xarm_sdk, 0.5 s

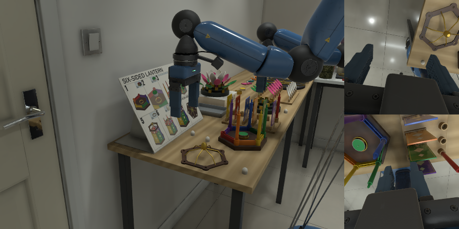R 391 -73 193, -1 0 -100, 0 -100 0, 30. L 483 418 234, 0 0 -100, 0 -100 0, 94. Base. Camera 125 1092 489, 48 -81 -34, -86 -51 0
right.set_servo_cartesian([390.8, -72.8, 193.1, -179.8, 0.4, -0.1])
right.set_gripper_position(271)
left.set_servo_cartesian([483.4, 417.8, 234.5, 180.0, 0.1, 0.0])
left.set_gripper_position(850)
base.move(0.0, 0.0, 0.0)

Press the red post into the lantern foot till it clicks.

right.set_servo_cartesian([345.9, -173.3, 178.6, -180.1, 0.3, -0.1])
left.set_servo_cartesian([482.5, 417.4, 234.8, 180.0, 0.0, 0.0])
base.move(0.0, 0.1, 0.0)
